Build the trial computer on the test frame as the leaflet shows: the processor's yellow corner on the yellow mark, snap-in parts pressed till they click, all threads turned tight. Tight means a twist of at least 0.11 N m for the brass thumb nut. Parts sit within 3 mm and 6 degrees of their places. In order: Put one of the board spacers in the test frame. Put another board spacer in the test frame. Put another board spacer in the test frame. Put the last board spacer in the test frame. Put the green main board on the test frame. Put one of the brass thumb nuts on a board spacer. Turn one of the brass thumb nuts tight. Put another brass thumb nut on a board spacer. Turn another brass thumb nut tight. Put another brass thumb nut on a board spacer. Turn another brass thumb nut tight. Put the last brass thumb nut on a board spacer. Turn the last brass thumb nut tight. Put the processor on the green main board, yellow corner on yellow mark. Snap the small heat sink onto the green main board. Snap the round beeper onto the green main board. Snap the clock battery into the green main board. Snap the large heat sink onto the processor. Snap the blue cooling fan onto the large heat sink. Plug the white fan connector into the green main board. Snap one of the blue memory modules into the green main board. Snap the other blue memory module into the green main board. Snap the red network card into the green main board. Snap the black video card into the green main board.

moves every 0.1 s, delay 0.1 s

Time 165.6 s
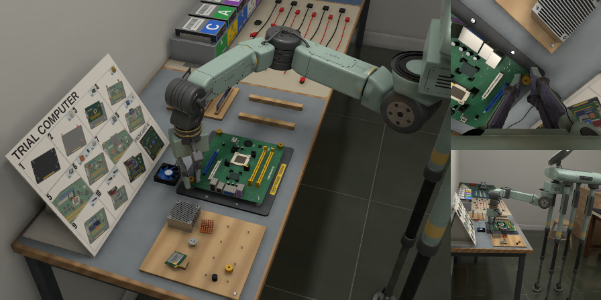C541 R476723484500600500406500467016e534671553

hold
hold
R500500500500513500500
R500500500500536500500
R500500500500553500500
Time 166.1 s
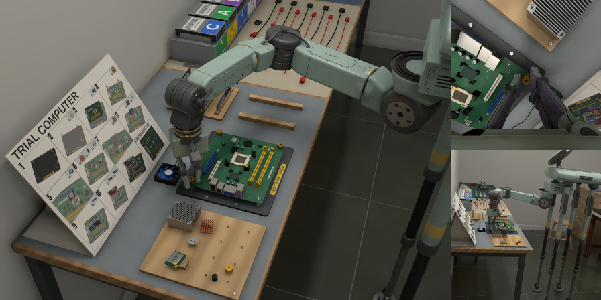C541 R476723484500600500401500490015e534670553

R500500500500559500500e500498500
R500500500500561500500
R500500500500561500500
R500500500500560500500
R500500500500559500500
